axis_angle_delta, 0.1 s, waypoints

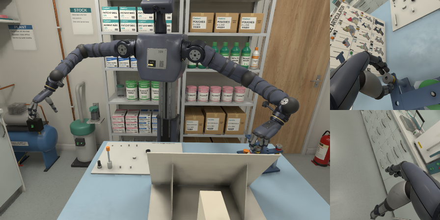R 475 -540 185, 0 0 -100, 91 -42 0, 96, tips 15 -12 123, 21 106 124, 4 106 125, -13 107 122, -28 104 102. L 364 583 140, -1 0 -100, -63 78 0, 30, tips 15 -24 124, 23 -68 125, 6 -70 125, -10 -43 56, -22 -42 51. Base. Camera 1217 437 615, -88 -31 -37, -33 94 1

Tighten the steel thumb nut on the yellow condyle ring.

right position: -0.1 0.0 0.0; rotation: 0.80 -0.59 -0.05 0.4; thumb: 0.0 0.0 0.0
left position: -0.2 -0.1 0.2; rotation: 0.01 0.00 1.00 36.9; gripper: 3.1; thumb: 0.0 0.1 0.0; index: 0.1 -0.1 0.0; middle: 0.0 0.0 0.0; ring: 0.0 0.1 0.2; little: 0.1 0.1 0.1
base: 0.0 0.0 0.0
